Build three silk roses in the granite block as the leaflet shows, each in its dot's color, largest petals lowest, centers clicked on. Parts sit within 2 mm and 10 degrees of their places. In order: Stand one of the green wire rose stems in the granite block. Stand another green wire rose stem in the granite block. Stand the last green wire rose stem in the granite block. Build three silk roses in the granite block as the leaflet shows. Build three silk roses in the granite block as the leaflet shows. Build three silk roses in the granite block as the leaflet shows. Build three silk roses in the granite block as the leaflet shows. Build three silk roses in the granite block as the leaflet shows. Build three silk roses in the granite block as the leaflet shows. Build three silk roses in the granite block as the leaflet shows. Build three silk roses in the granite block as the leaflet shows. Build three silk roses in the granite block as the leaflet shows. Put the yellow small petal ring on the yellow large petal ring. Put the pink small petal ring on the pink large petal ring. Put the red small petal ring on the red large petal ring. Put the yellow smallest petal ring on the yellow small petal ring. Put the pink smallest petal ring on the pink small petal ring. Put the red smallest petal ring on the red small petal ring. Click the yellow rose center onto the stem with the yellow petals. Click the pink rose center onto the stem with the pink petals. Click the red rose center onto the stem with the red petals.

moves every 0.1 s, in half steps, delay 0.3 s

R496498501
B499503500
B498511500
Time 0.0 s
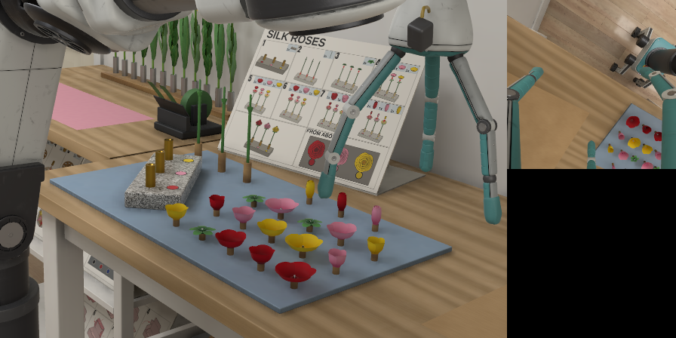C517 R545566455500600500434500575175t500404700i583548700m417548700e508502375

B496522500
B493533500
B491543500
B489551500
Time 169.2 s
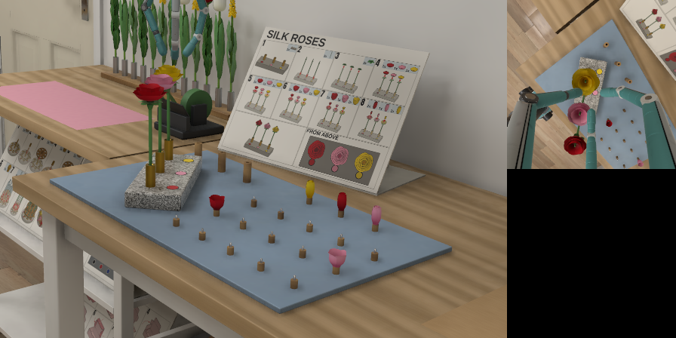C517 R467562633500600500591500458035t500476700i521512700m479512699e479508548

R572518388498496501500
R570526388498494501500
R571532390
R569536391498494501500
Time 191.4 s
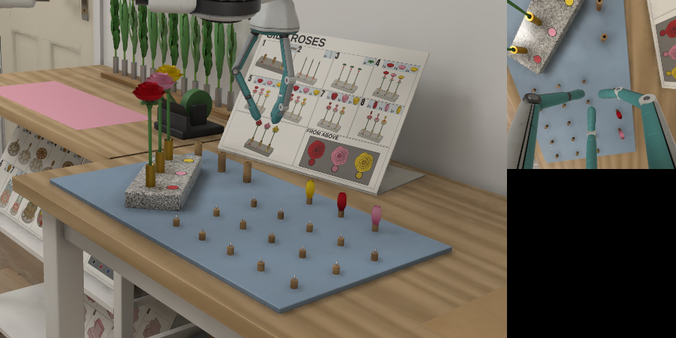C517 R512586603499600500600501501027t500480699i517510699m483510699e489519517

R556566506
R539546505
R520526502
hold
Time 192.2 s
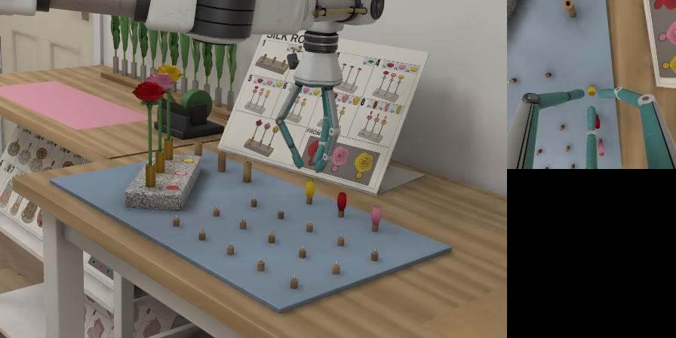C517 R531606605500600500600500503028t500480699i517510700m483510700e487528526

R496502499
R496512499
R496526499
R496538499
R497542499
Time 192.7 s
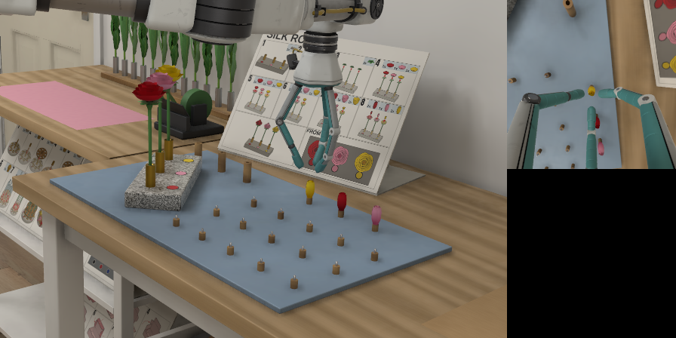C517 R531606605500600500600500503028t500480699i517510700m483510700e487528526

R497536499
R497524499
R496512499
hold
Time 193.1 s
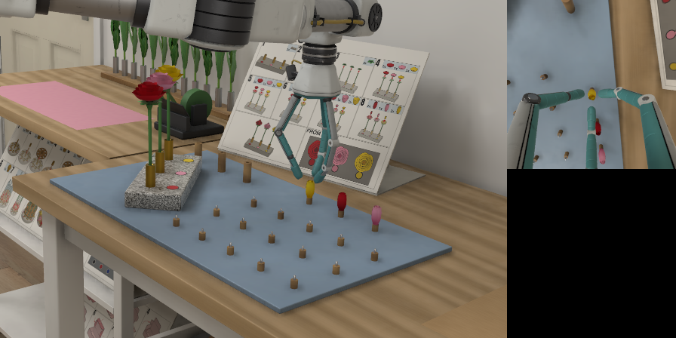C517 R530611605500600500600500503028t500480699i517510700m483510700e487530527

hold
Rt500505500i495497500m505497499
Rt500510500
Rt500505500i495497500m505497500
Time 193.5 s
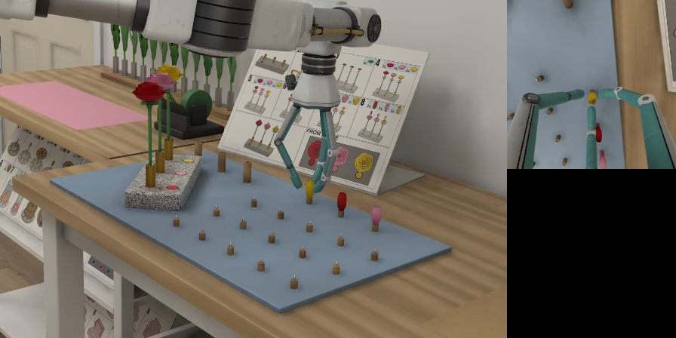C517 R530615604500600500600500503028t500480699i517510700m483510700e486532527

Rt500505500i496497500m504498500
Rt500501500i499499500m500499500
Rt500508497i490494496m509495496
Rt500515494i481489491m518489492
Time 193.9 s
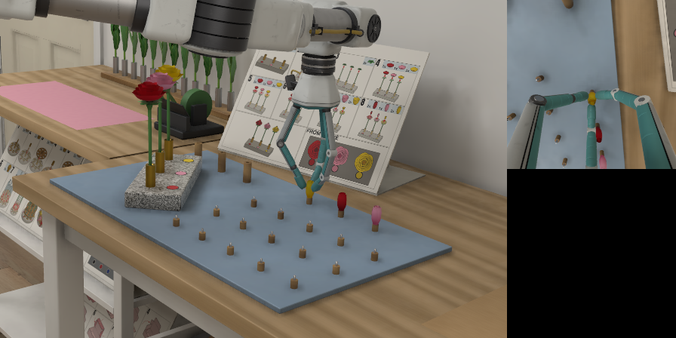C517 R530615604500600500600500503015t500487699i512507700m487507699e486532527

Rt500520492i475485487m525486488
Rt500518493
hold
Ri476486489
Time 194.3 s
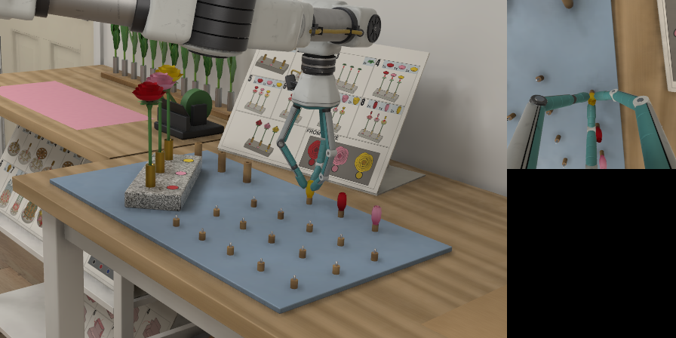C517 R530615604500600500600500503009t500490698i510506699m490506699e486532527

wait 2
R498488501
R496476501
R489454504
R475436508
R455418516
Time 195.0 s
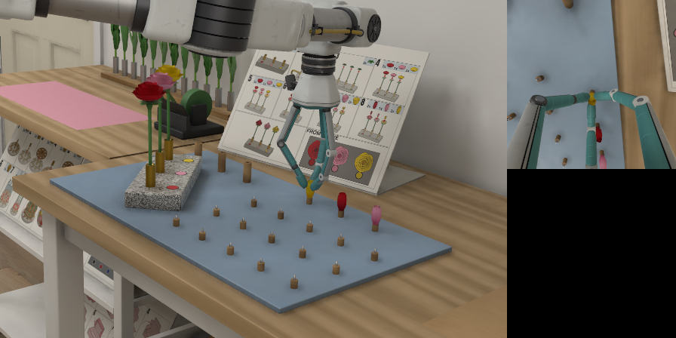C517 R530615604500600500600500503008t500491698i510505699m490506698e486532527

R434408524
R418404532i476487489m525488489
R411406536
R405410538
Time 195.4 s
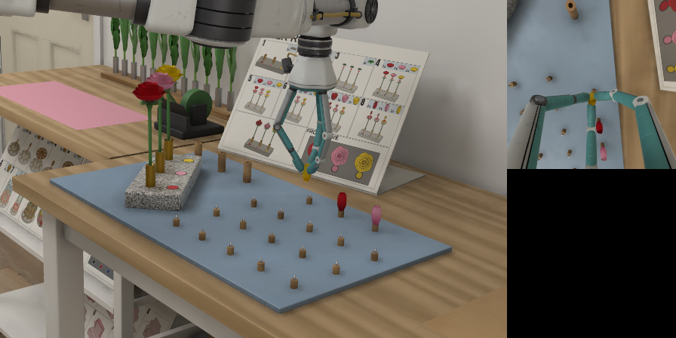C517 R527606606500600500600500503008t500491698i509505699m490506698e487528526

R401414539
R398416542
R396420543
R396424543
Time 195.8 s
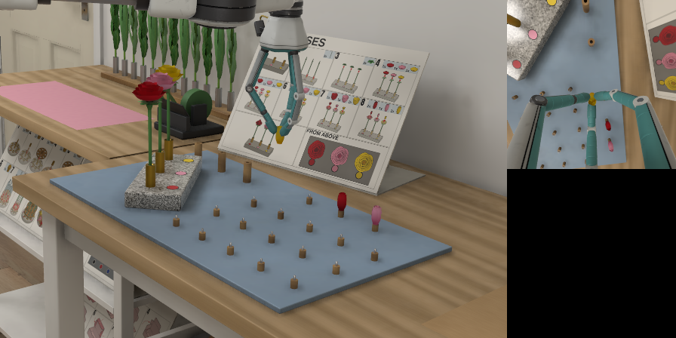C517 R513591611501600500600499503008t500491698i510506699m490506699e488521526

R395428545
R393430548e483462547
R391436548t500516494i475487489e481464552
R393442552
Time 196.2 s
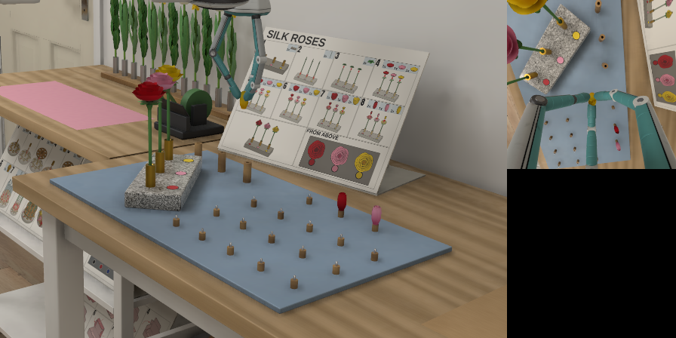C517 R496577619501600500600499503008t500491698i510506699m490506699e486516531

R398454550
R419468544
R439482533
R464492519
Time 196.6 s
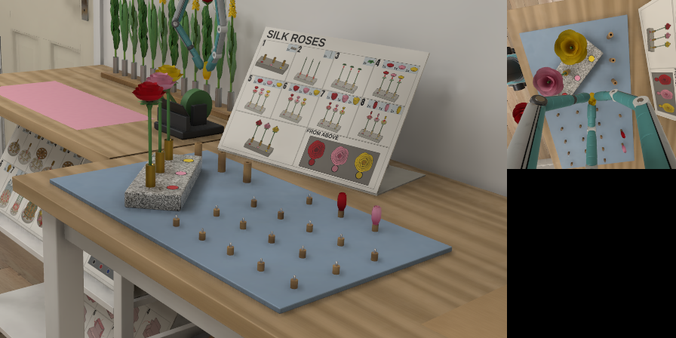C517 R478566627500600500600500503008t500491698i510506699m490506699e483509540

hold
hold
Ri475488488
hold
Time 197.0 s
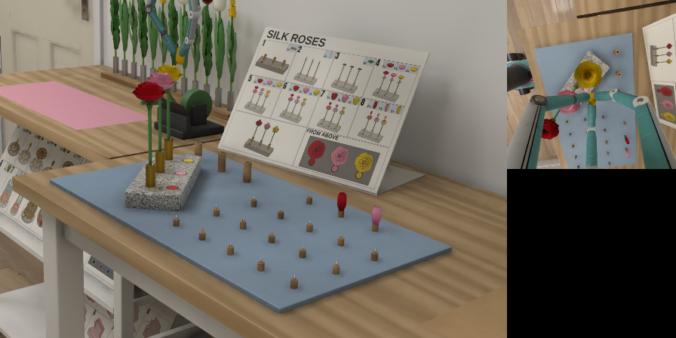C517 R468562633500600500600500503008t500491698i510506699m490506699e480507547

hold
R490498509
R483498518
R475498527
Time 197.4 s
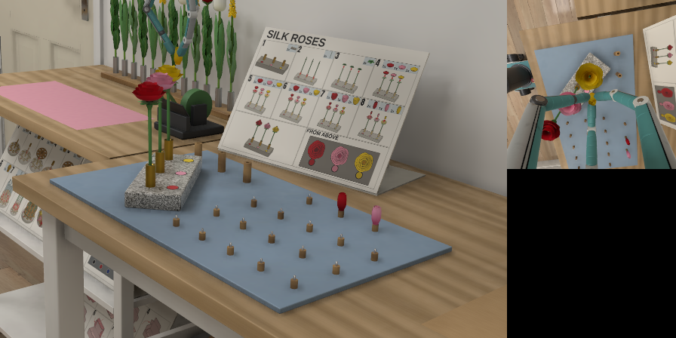C517 R467562634500600500600500503008t500491698i509506699m490506699e480507548

R472500530
R474506525
R481512519
R488514510i474488488m526488488
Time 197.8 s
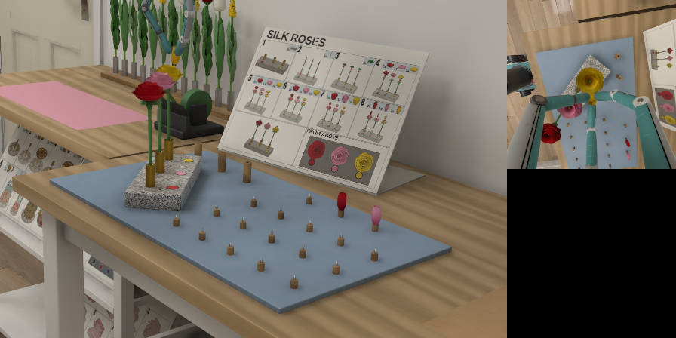C517 R465562636500600500600500503008t500491698i509506699m490506699e478507550

R495514504
R496516501
R497516499
R498516501
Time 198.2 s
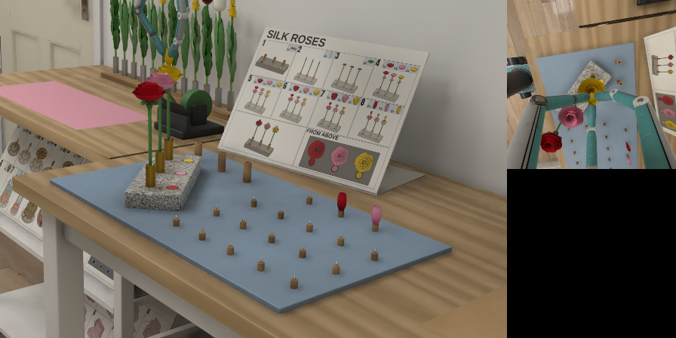C517 R462564640500600500600500503008t500491698i509506699m490506699e476508554

R498514501
R496510501
hold
hold
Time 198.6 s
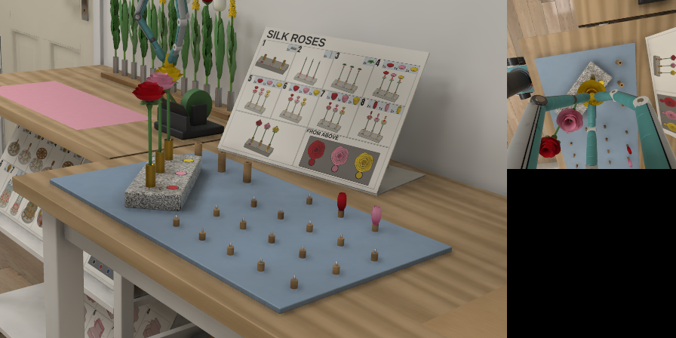C517 R462567640500600500600500503008t500491698i509506699m490506699e477509553

hold
R497500499
R497502499
R497506499
R496508501
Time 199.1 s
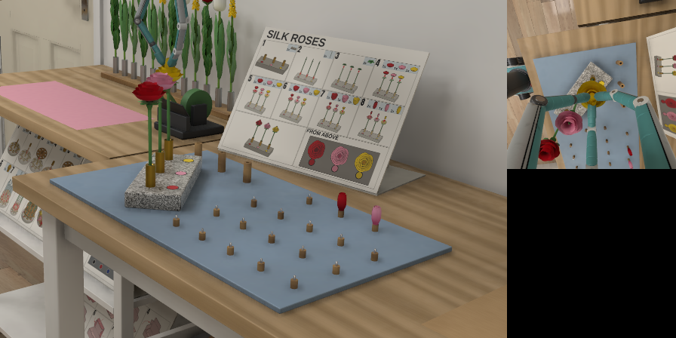C517 R462569640500600500600500503008t500491698i509506699m490506699e477510553

R496512501m526489488
R496516501
R498518501
R498520501
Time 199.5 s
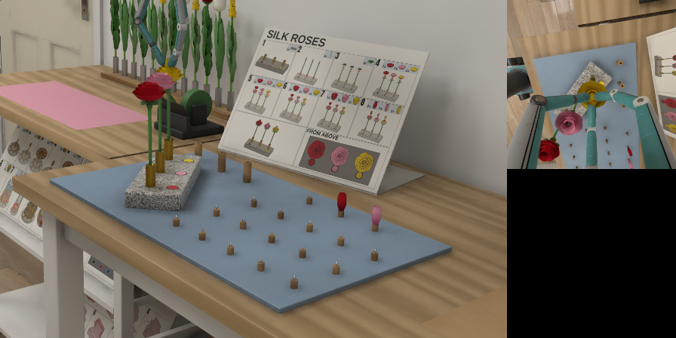C517 R462569640500600500600500503008t500491698i509506699m490506698e477510553

hold
hold
R500512500t500517494i476485489m523486490
R502504499
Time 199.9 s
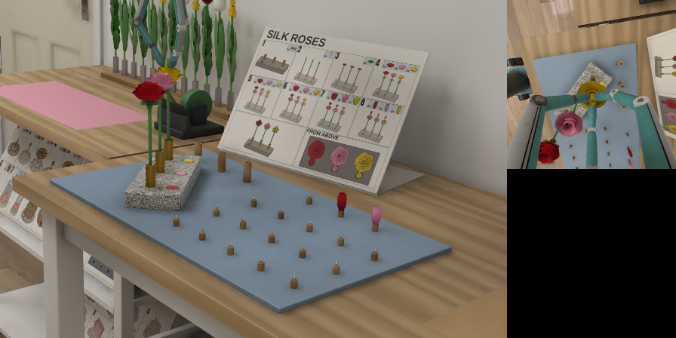C517 R461569640500600501600500503008t500492698i509506698m490507698e477511553

R502498499
R503494501
R501494502
hold
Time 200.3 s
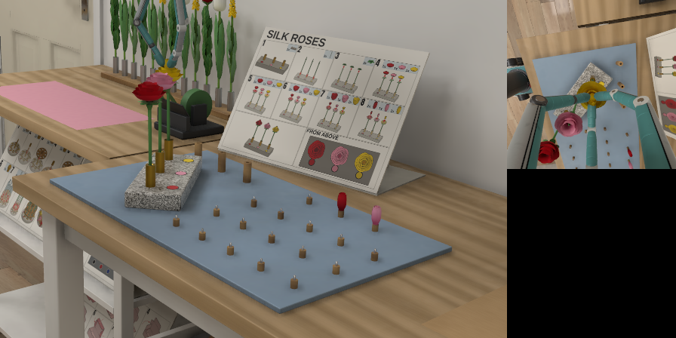C517 R461569640500600500600500503008t500491698i510506698m490506698e477511554

hold
hold
R496494499
R496494501t500513495i482490492m518490492
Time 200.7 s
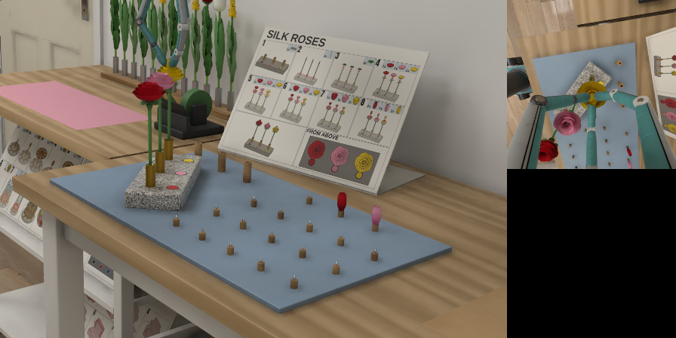C517 R462569640500600500600500503008t500491698i510506699m490506698e477510554

Rt500504499i494496498m506497498
Rt500499500i501500500m499500500
Rt500499500i501500500m499501500
Rt500498500i501501500m499501500
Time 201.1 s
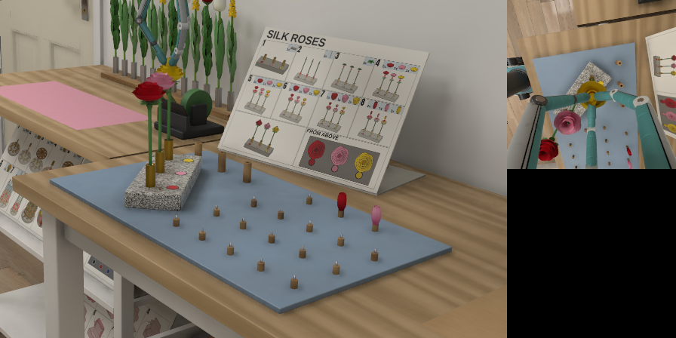C517 R462568640500600500600500503009t500491698i510506699m490506698e477510554

Rt500498500i501501500m498501500
Rt500494500i504503500m496502500
Rt500494500i505502500
Rt500495501i504502500m497501501
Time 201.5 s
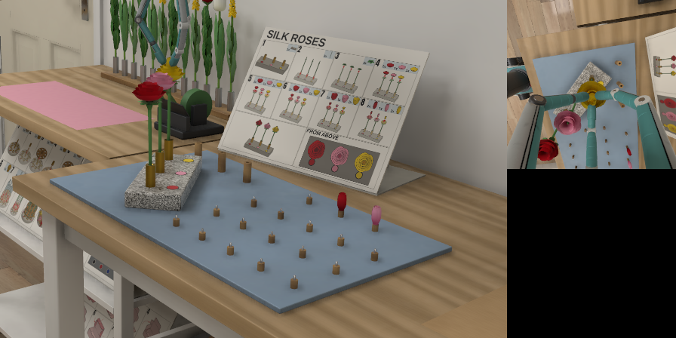C517 R462568640500600500600500503014t500489698i512507699m488508699e476510554

Rt500497501
hold
hold
R497480499
R503462495
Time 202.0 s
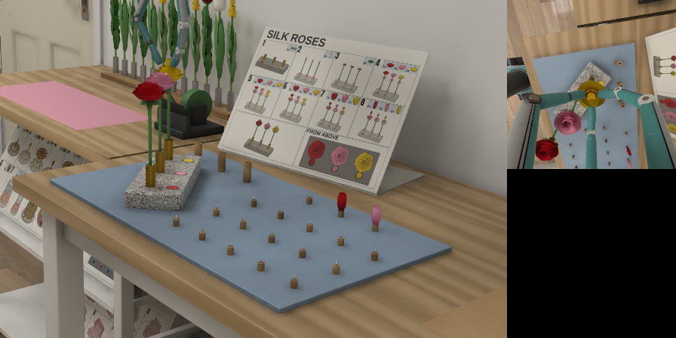C517 R462568640500600500600500503026t500481699i517510699m483509700e476510554

R525442478m500501500
R550438457
R577450438
R595470427
R604494422
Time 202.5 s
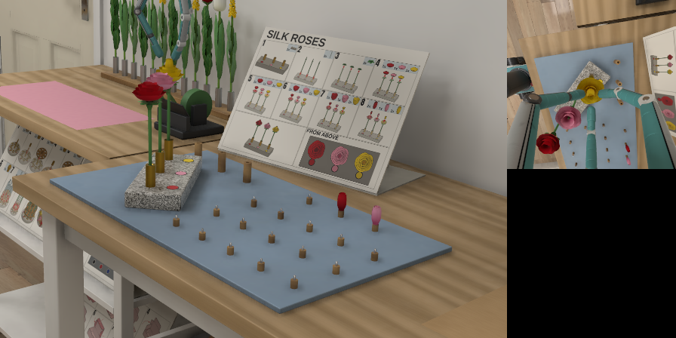C517 R463564639500600500600500503026t500481699i517510699m483510700e477507553

R605510421
R604524424
R602532424
R601540427
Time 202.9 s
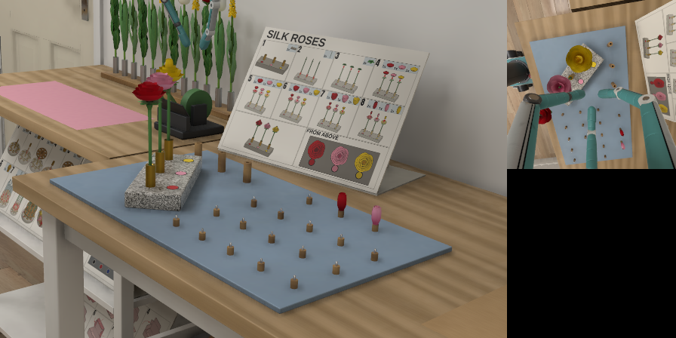C517 R476557630500600500600500503026t500481699i517510699m483510700e482505541

R601544427
R599550428
R598554430
R596556431
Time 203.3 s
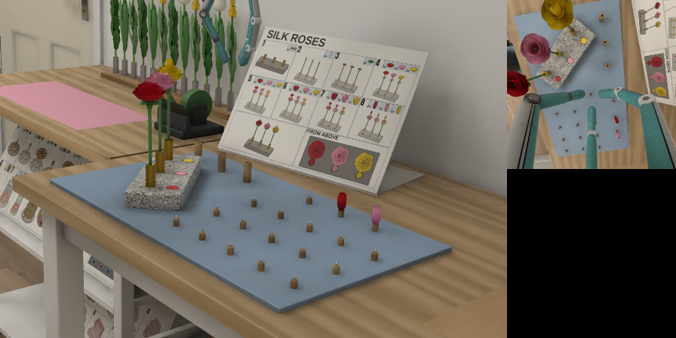C517 R497563615500600500600500503026t500481699i517510699m483510700e487509528

R594558431
R594562433
R594564433
R593568434
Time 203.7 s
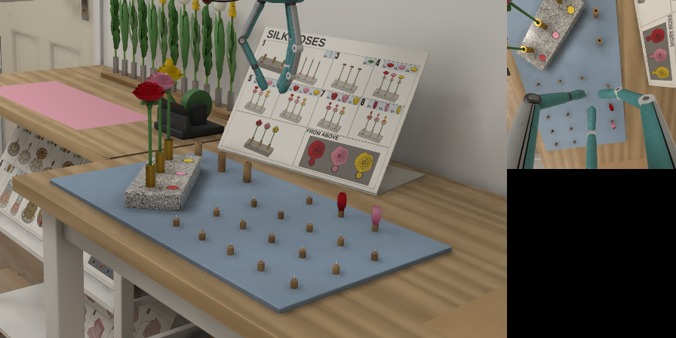C517 R515572603500600500600500503026t500481699i517510699m483510700e489513519

R591570434
R589572437
R589572437
R584572439
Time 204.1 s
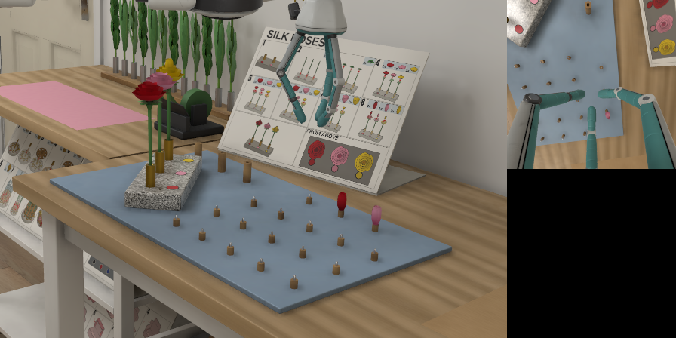C517 R531583591499600500600501503026t500481699i517510699m483510700e489518513

R577568445
R560558456
R541544469
R520524483
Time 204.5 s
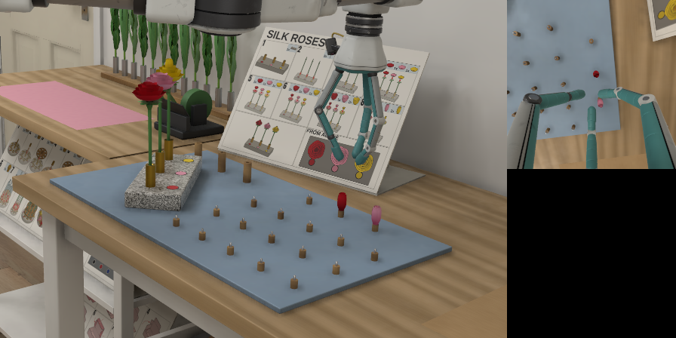C517 R547596581499600500600501503026t500481699i517510699m483510700e489523512

hold
hold
hold
hold
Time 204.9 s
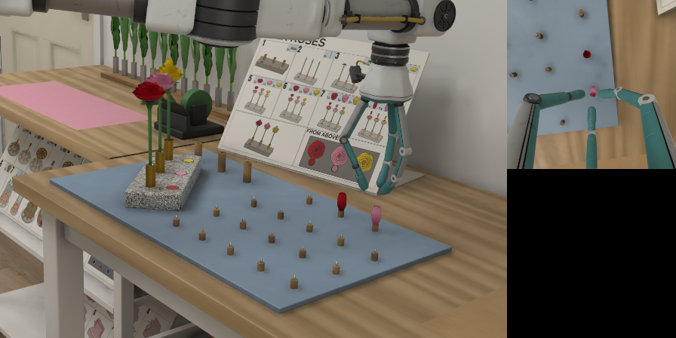C517 R556605574499600500600501503026t500481699i517510699m483510700e489527514

R498508501
R498520501
R498534501
R498542501
R496540499
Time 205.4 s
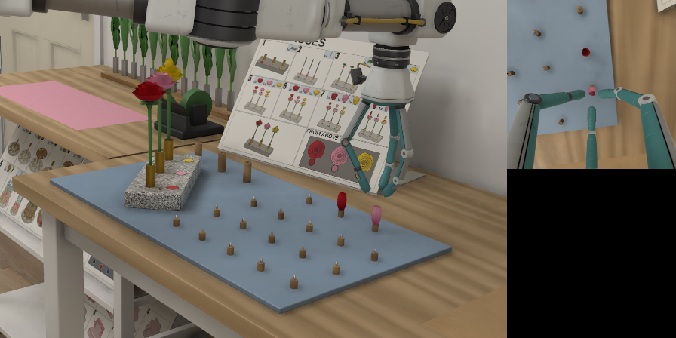C517 R556606574500600500600500503026t500481699i517510699m483510700e489527514

R496532499
R496518499
R496508499
hold
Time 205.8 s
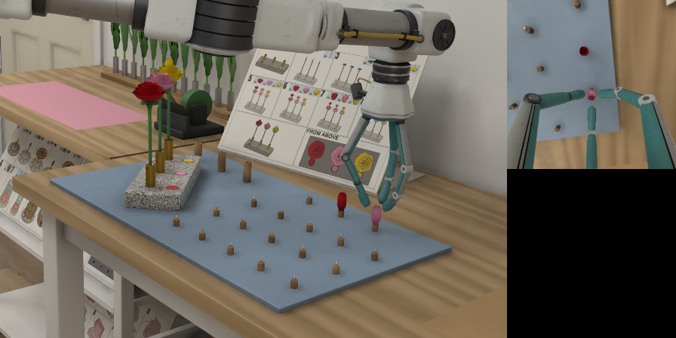C517 R557613574500600500600500503026t500481699i517510699m483510700e488530516

Rt500502500i498499500m502498500
Rt500505500i496498500m504497500
Rm504497500
Rt500505500i496498500m505497500
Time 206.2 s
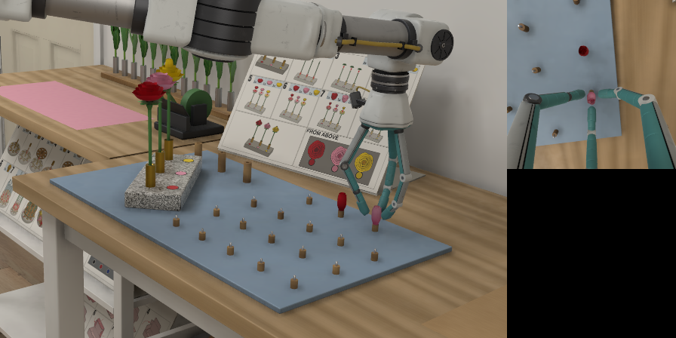C517 R557616574500600500600500503026t500481699i517510699m483510700e488531517

Rt500505500i496498500m504497500
Ri496498500m503498500
Rt500503498i495497498m506497497
Rt500510496i486491494m516491493
